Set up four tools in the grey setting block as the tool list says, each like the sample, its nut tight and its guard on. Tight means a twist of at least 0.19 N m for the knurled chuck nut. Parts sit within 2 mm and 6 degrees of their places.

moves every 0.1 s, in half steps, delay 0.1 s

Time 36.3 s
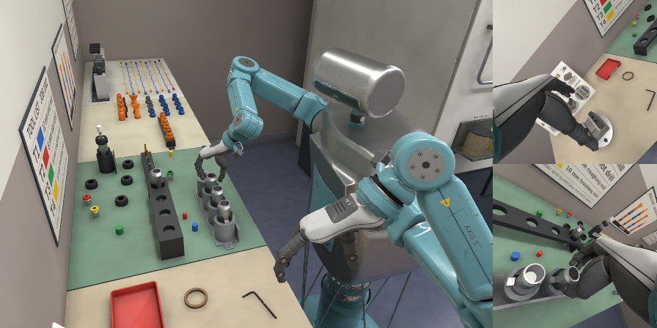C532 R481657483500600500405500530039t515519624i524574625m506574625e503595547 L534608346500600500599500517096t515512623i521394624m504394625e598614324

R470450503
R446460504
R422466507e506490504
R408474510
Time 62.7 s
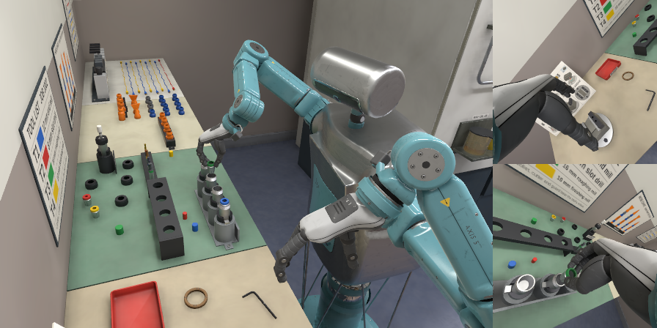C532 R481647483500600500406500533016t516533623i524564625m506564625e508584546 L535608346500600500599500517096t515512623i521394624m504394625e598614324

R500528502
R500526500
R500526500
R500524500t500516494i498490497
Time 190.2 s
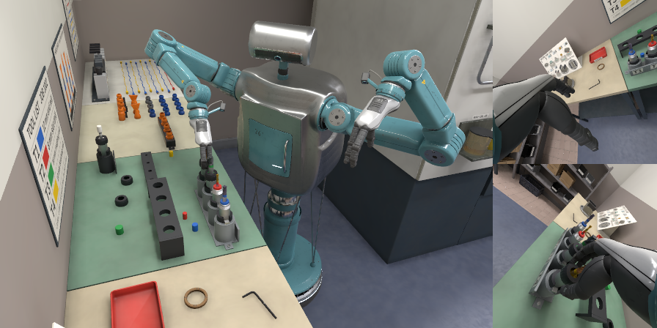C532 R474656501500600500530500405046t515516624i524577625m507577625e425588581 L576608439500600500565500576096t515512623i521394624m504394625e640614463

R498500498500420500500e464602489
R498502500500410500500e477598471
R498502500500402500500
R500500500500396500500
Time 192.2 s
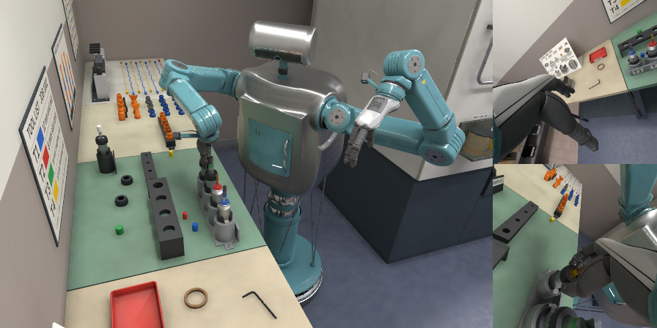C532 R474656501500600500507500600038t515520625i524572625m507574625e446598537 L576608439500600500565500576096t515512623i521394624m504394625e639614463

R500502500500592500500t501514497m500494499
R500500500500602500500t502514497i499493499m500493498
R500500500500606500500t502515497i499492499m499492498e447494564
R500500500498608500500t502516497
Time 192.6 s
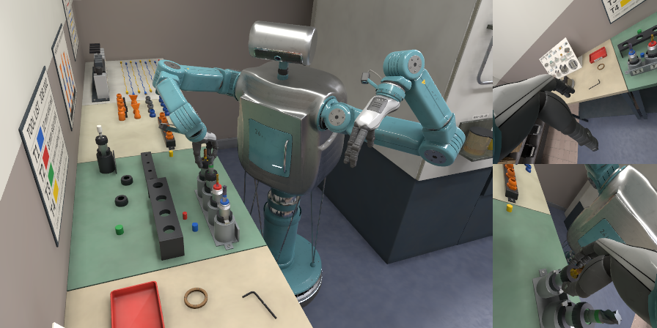C532 R474656501500600500574500567035t515523624i524572625m506573625e436600546 L576608439500600500565500576096t515512623i521394624m504394625e639614463

R498500500498608500500t502516496i499492498
R498500500500608498500t502518496i499491498m500491498
R498500500500608498500t502519495i498490498m500491497e464478589
R500500500500608500500
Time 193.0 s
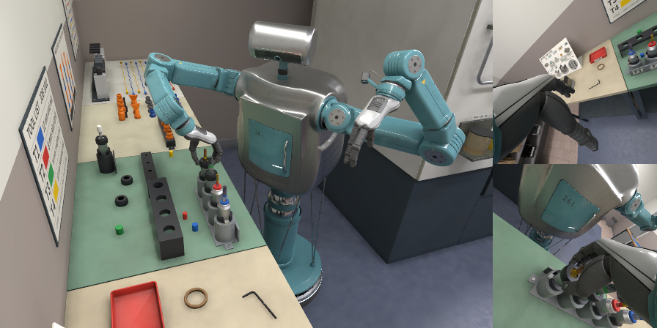C532 R474656501500600501600500505034t516523624i524572625m506573625e427597564 L576608439500600500565500576096t515512623i521394624m504394625e640614463

R500500500498608500500t501518495e493446582
R500502500498608500500
R498500500498598500500e540402546
R498500500500568500500
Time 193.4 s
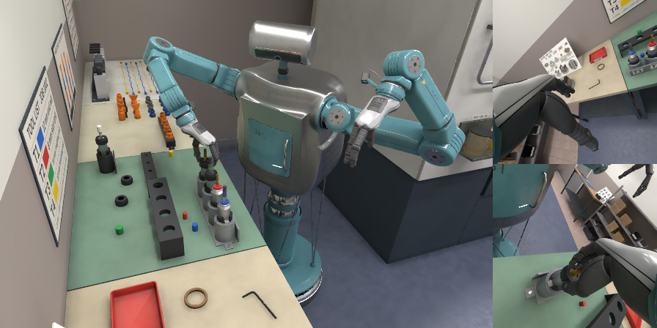C532 R474656501500600500569500428034t516523624i524572625m506572625e429582578 L576608439500600500565500576096t515512623i521394624m504394625e640614463

R498500500500540500500
R498500498500526500500
R500500500500524500500
R500500500500524502500
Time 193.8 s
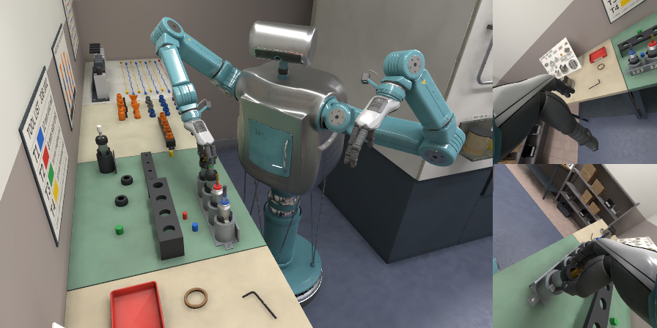C532 R474656501501600500551500414034t516523624i524572625m506572625e437571578 L576608439500600500565500576096t515512623i521394624m504394625e640614463

R498500498500526502500
R498500500500526500500
R498500500500526500500e540470492
R498500500502526502500e524484495
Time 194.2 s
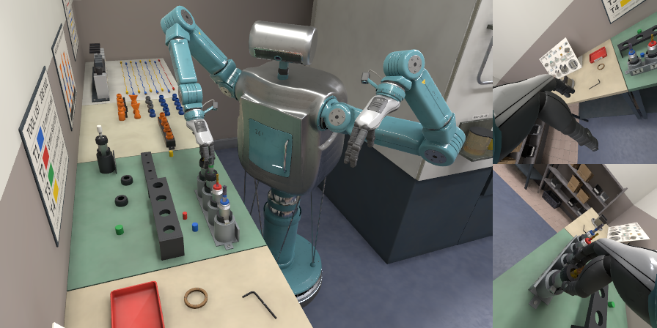C532 R474656501500600500534499406034t516523624i524572625m506572625e448562575 L577608439500600500565500576096t515512623i521394624m504394625e640614463

R498500500502526500500e518488497
R498500500500528500500e514490497
R498500500500528500500
R498500500500528500500
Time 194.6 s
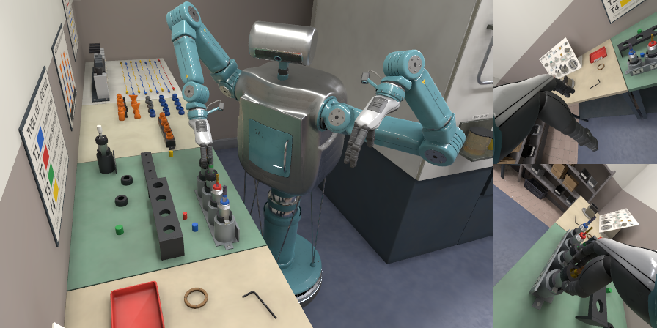C532 R474656501500600500514500401034t516523624i524572625m506572625e449561575 L577608439500600500565500576096t515512623i521394624m504394625e640614463

R498500500500528500500e470524503
R498500500500528502500e472524499
R498500500500528500500e478520495
R498502498500550500500e477528479
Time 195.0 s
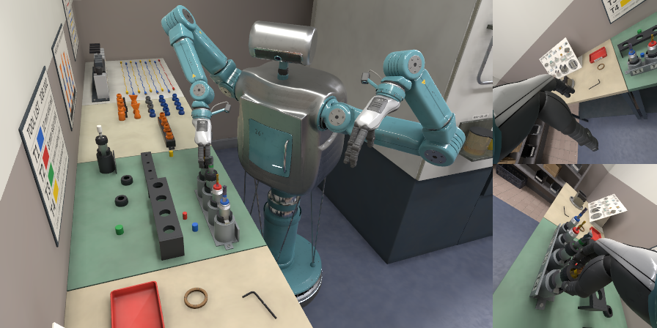C532 R474656501500600500496500400034t516523624i524572625m506572625e444565575 L576608439500600500565500576096t515512623i521394624m504394625e640614463

R498502498500582500500e478540453
R498500500500602500500t500518496e509524430
R500500500500608500500
R500500498500608502500e550506412
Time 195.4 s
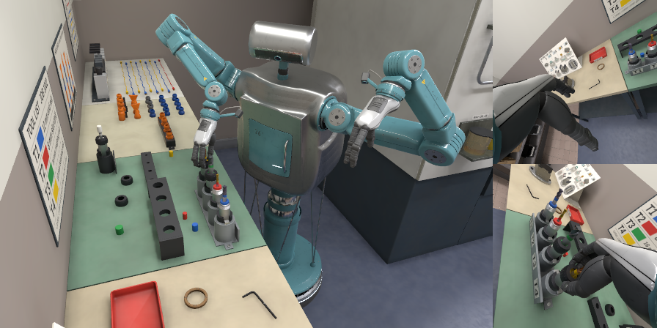C532 R474656501501600500433500426034t515523624i524572625m506572625e446569563 L576608439500600500565500576096t515512623i521394624m504394625e640614463

R500502500502608500500e536530413
R498502500502608500500
R498500500502608502500
R500500502500608502500
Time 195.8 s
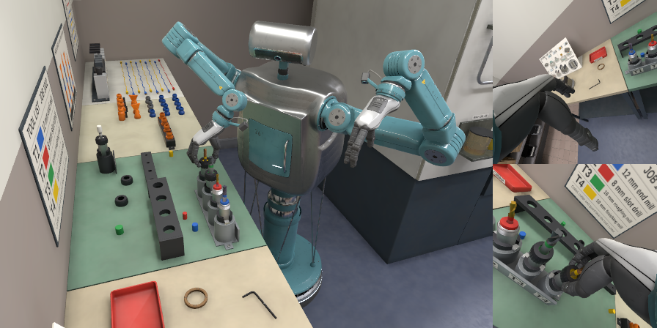C532 R474656501501600500401501485034t515522624i524571625m506572625e454574547 L576608439500600500565500576096t515512623i521394624m504394625e639614463

R498500502500608500500
R500500500500592500500
R500500500500572502500
R500500502500544500500
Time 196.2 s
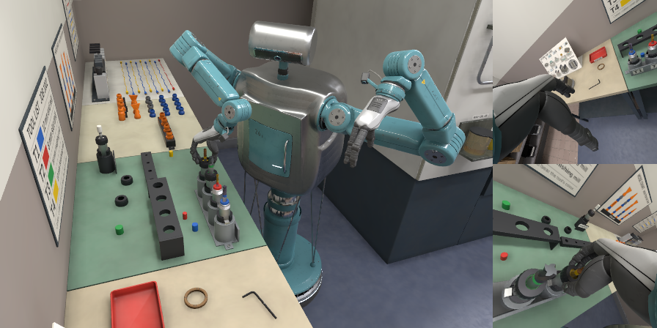C532 R474656500500600500419500558034t515522624i524571625m506572625e459578539 L576608439500600500565500576096t515512623i521394624m504394625e639614463

R500500502500518500500
hold
hold
R500500500500492500500t501513497i499494499m500495499
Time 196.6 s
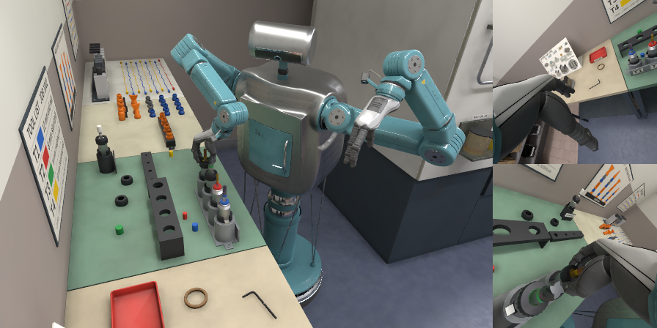C532 R474656501500600500424500565034t515522624i524571625m506572625e459579539 L576608439500600500565500576096t515512623i521394624m504394625e640614463

R500500500500482500500t500503500i500499500m500499500
R500500502500468500500t500499500i500501500m500501500
R500500502500454500500t499499500i500501500m500501500
R500500500500430500500t499498500i500502500m500502500
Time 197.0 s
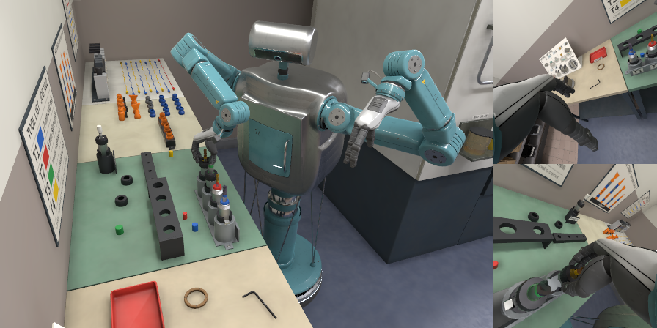C532 R474656501500600500414500552037t515520625i524572625m506573625e458578540 L576608439500600500565500576096t515512623i521394624m504394625e640614463

R500500500500412500500t499498500i500503500m500503500
R500500502500400500500t499495500i500504500m500504500
R500500502500396500500
R500500500500394500500t500498500m501501500
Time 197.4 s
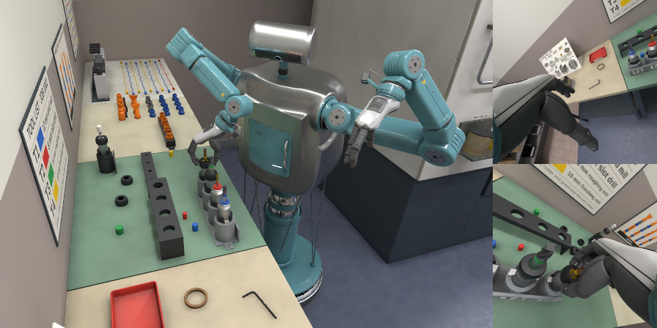C532 R474657501500600500402500480046t514516625i524577626m506577625e451575549 L576608439500600500565500576096t515512623i521394624m504394625e639614463

R500500500500394500500e435504571
R500500500500394498500
R500498502500394498500t501501500e426526589
R498500502500394500500
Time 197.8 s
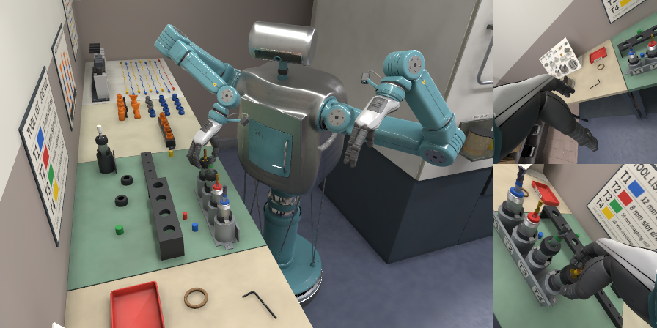C532 R474657501500600500437500423046t514516625i524577626m507577625e436578565 L576608439500600500565500576096t515512623i521394624m504394625e640614463

R498500502500396500500e443540584
R498502500500406498500e461530568
R496502498500416498500e478516549
R498500498500424498500
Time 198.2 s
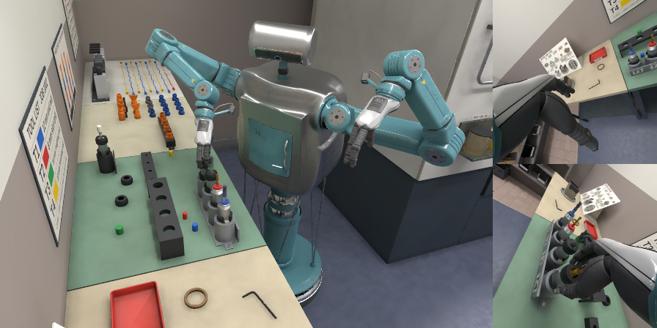C532 R474657501500600501511501401046t515516625i524577626m507577625e428584579 L576608439500600500565500576096t515512623i521394624m504394625e639614463

R498498498498426500500e473546519
R498498498498426500500e464582505
R496502498500422500500e462606488
R498502500502410500500e475600471
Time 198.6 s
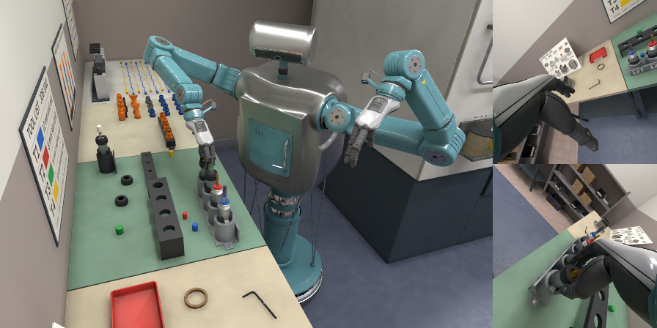C532 R474656501500600500561500420046t515516625i524577626m507577625e421599580 L576608439500600500565500576096t515512623i521394624m504394625e640614463

R498502500500400500500
R500500500500394500500
R502502500500392500500
R502500498500392500500e532520411
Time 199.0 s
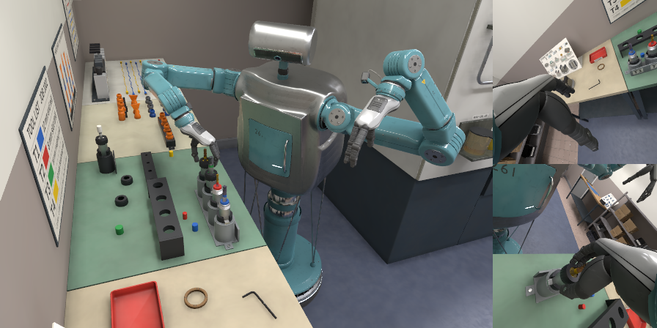C532 R474656501500600500596500473046t515516625i524577626m507577625e422612567 L576608439500600500565500576096t515512623i521394624m504394625e640614463

R500500498500392502500
R502500498500392502500e550498408
R502502498500392502500e556488412
R500500498500392504500
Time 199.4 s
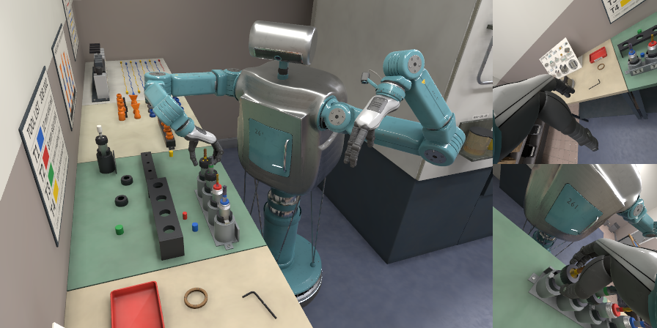C532 R474657501502600500582499557046t515516625i524577626m507577625e431613549 L576608439500600500565500576096t515512623i521394624m504394625e639614463

R500500498500392504500e559472436
R500500498500392504500e562442447
R500498498498400504500t500504500i500496500m500497500e558430460
R500500500500416502500t500505500i500495500m500495500e543450476
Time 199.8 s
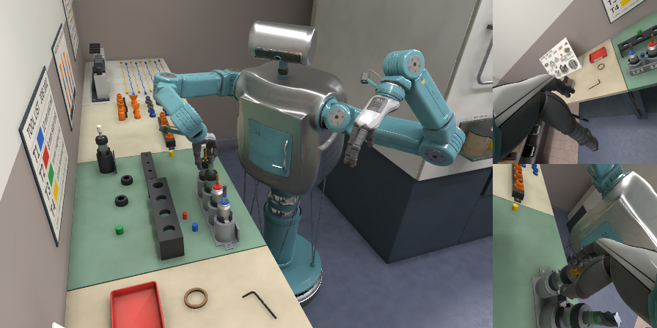C532 R474656500501600500520500598044t515517625i524576626m507576625e443604538 L576608439500600500565500576096t515512623i521394624m504394625e640614463

R498500502500440502500t500506500i500495500
R498500500t500505500i500499500m500495501
R500500498498502502500t500502500i500499500m500499500
R500500500500526500500t500509498i500495499m500496499
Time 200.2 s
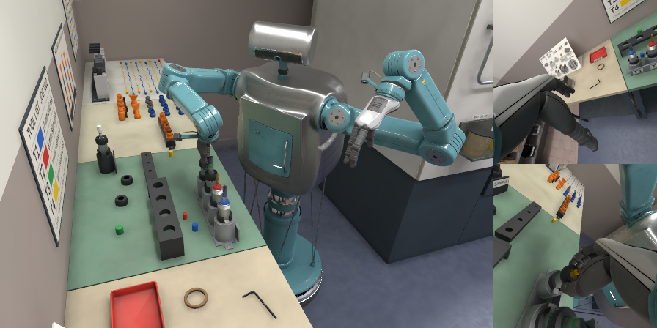C532 R474656501500600500494500600037t515521625i524573626m507573626e446601536 L576608439500600500565500576096t515512623i521394624m504394625e639614463

R500500500500548500500t501516496i499491498m499492497
R500500500500574500500t502520495i499490498m499490497e475502521
R500500500500592500500t502518495
R498500500500602500500t502520495i499489498m500489497e454496550
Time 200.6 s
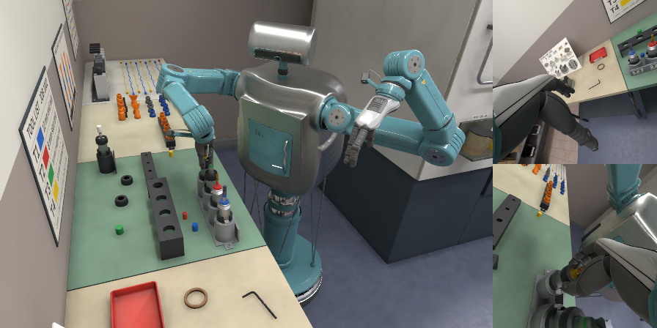C532 R474657501500600500543500590034t515523624i524571625m506573625e441602540 L576608439500600500565500576096t515512623i521394624m504394625e639614463

R498500500500606500500i498489498
R498500500500608500500t502519495e447488574
R498500500498608500500
R498500500498608500500e454478588
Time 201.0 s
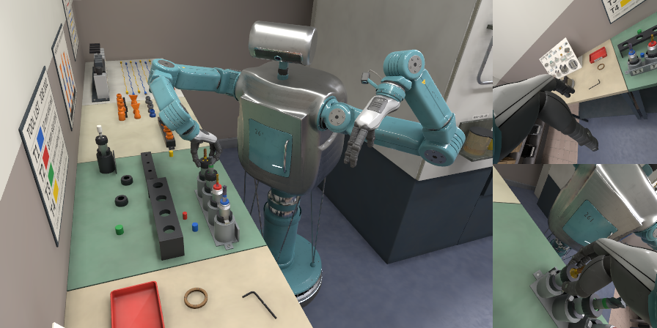C532 R474657501499600500594500534034t515523624i524571626m506572625e430600555 L576608439500600500565500576096t515512623i521394624m504394625e639614463

R498500500498608500500
R498500500498608500500e476464587
R498500500498608500500e493446582
R500500500498608500500
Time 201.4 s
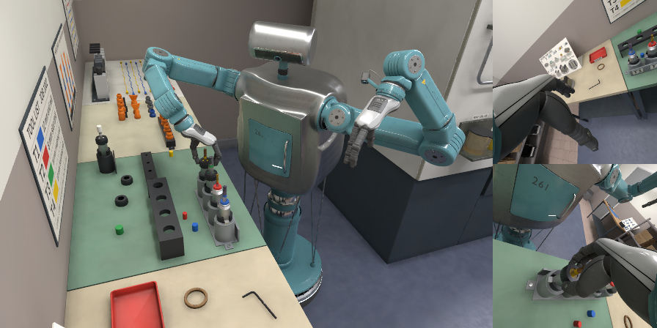C532 R474657501500600500594500466034t515523624i524571626m506572625e425592572 L576608439500600500565500576096t515512623i521394624m504394625e640614463

R500500500498598500500e540404544
R500500500500568500500
R498500500500540500500
R498500500500526500500
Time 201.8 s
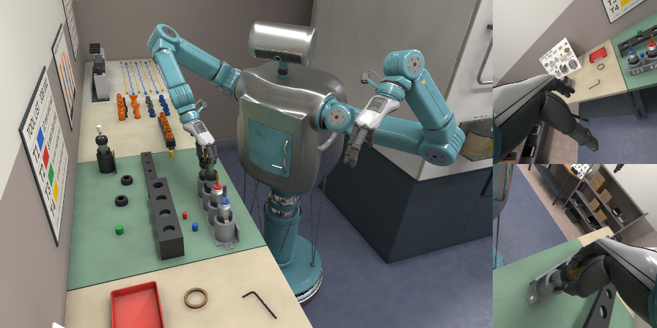C532 R474657501500600500557500418034t515523624i524571626m506572625e433576578 L577608439500600500565500576096t515512623i521394624m504394625e640614463

R498500500500524500500
R500500500500524502500
R500500500500524502500
R498500500500526502500
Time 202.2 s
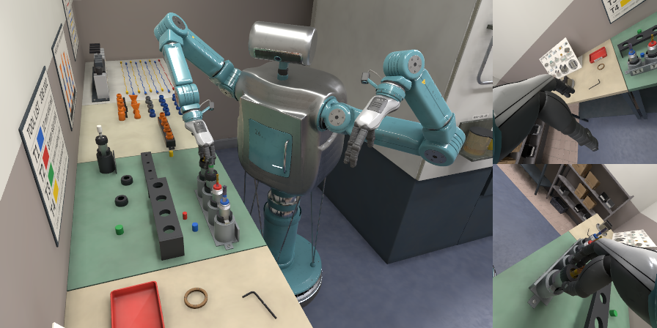C532 R474657501500600500543500410034t515523624i524571626m506572625e443566576 L576608439500600500565500576096t515512623i521394624m504394625e640614463

R498500500502526500500e542466490
R498500500502526500500e520484497
R498500500500526500500e514490499
R500500500500528500500
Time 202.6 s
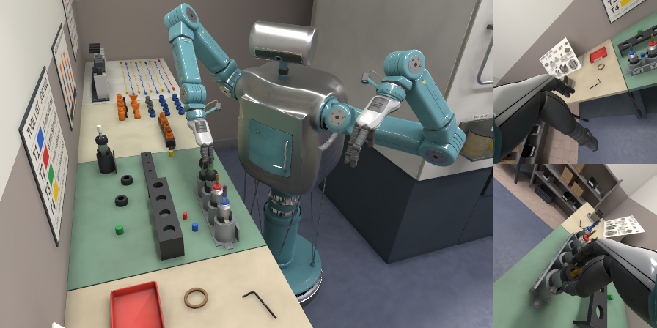C532 R474657501500600500524500403034t516523624i524571626m506572625e449561575 L576608439500600500565500576096t515512623i521394624m504394625e640614463

R500500500500528500500
R498500500500528500500
R498500500500528500500
R498500500500528500500
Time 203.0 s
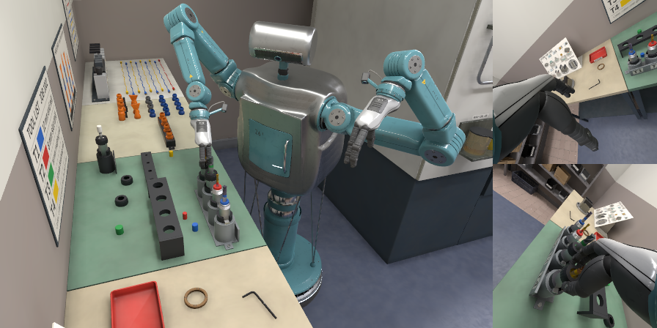C532 R474657501500600500504500400034t516523624i524571626m506572625e446563575 L576608439500600500565500576096t515512623i521394624m504394625e639614463

R500500500500528500500e484514493
R500500500500550500500e477528481
R500500500502582500500e478540453
R498500500502602500500e499534428
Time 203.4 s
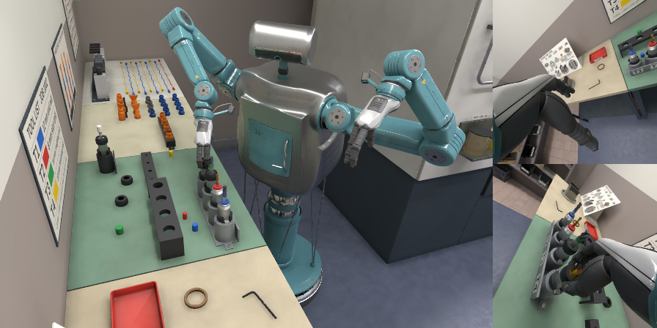C532 R474657501500600500475500403034t516523624i524571626m506572625e442569571 L576608439500600500565500576096t515512623i521394624m504394625e640614463

R498500500500608502500
R500500500500608502500e554502414
R500500500500608502500
R498500500500608500500
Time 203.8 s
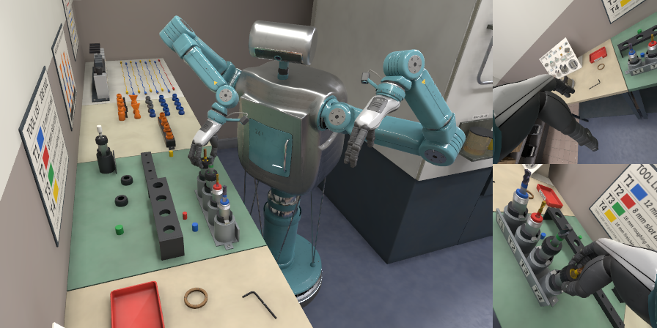C532 R474657501500600500410500457034t515522624i524571626m506572625e451570554 L576608439500600500565500576096t515512623i521394624m504394625e640614463

R498500500500608500500
R500500500500608500500
R500500500500608500500e526532451
R500500500502594500500e504542462
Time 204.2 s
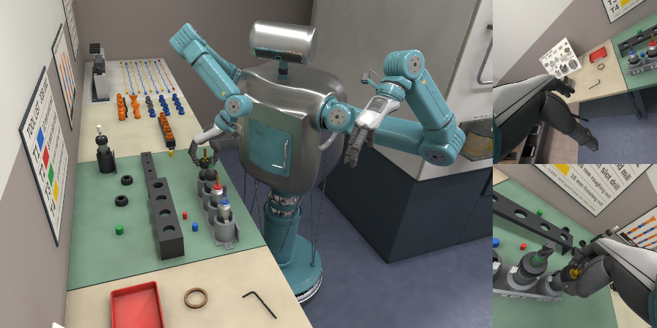C532 R474657501500600499406500534034t515522624i524571626m506572625e459575542 L576608439500600500565500576096t515512623i521394624m504394625e640614463

R500500500502572500500
R500500500500544500500
hold
hold
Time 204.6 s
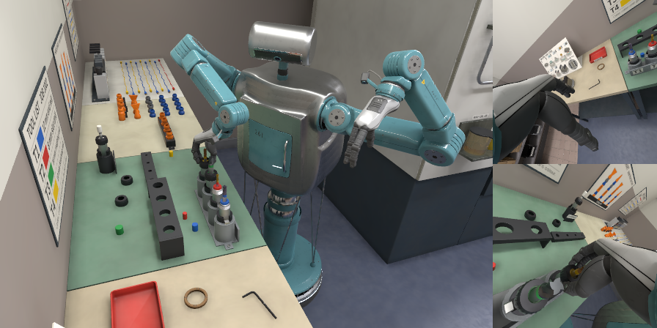C532 R474657501500600500424500565034t515522624i524571626m506572625e459579538 L576608439500600500565500576096t515512623i521394624m504394625e640614463

R500500500500500500500
hold
R500500500500498500500t501513498i499493499m500493498
R500500500500490500500t500503500i500498500m500498500
R500500500500480500500t500499500i500501500m500501500
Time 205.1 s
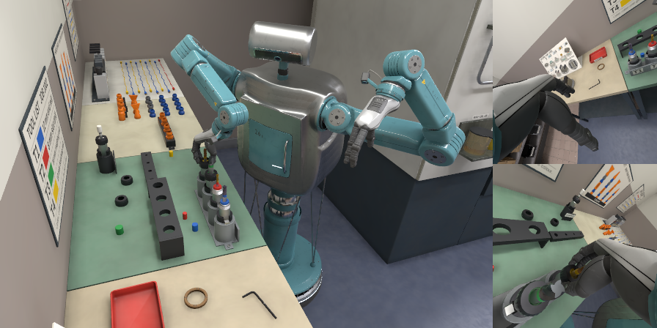C532 R474657501500600500422500563035t515522625i524571626m506572626e459579538 L576608439500600500565500576096t515512623i521394624m504394625e640614463

R500500500500466500500t500499500i500502500m500502500
R500500500500448500500t500499500i500502500m500502500
R500500500500424500500t500498500i500503500m500502500
R500500502500406500500t499496500i500505500m500504500
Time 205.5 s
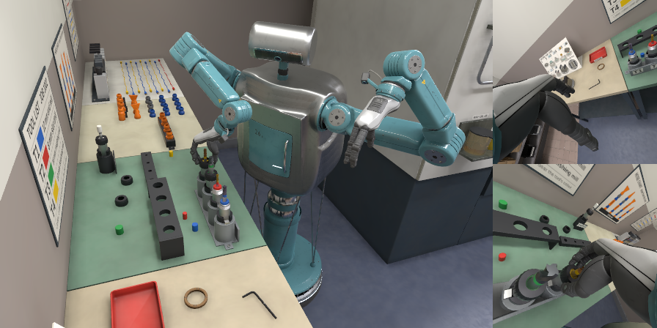C532 R474657501500600500405500530040t516519625i524574626m506574626e457577542 L576608439500600500565500576096t515512623i521394624m504394625e640614463

R500498502500396498500t499496500
R500498500500392498500t500498500e445488560
R500500500500390500500
R500500502498390500500e433506577
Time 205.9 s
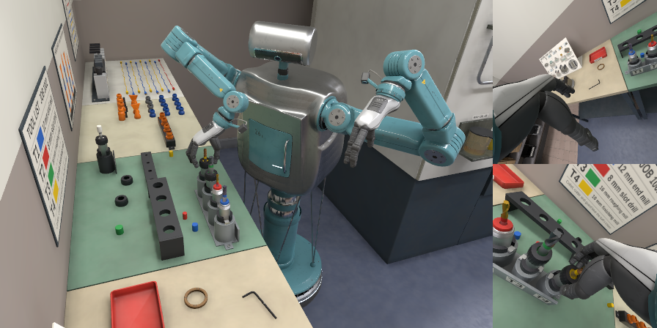C532 R474657501500600500416500445047t515516625i524578626m506578626e446575553 L576608439500600500565500576096t515512623i521394624m504394625e639614463

R500500502500390498500
R498500502500392500500e426532591
R498502502500394500500
R498500500500398498500e451534580
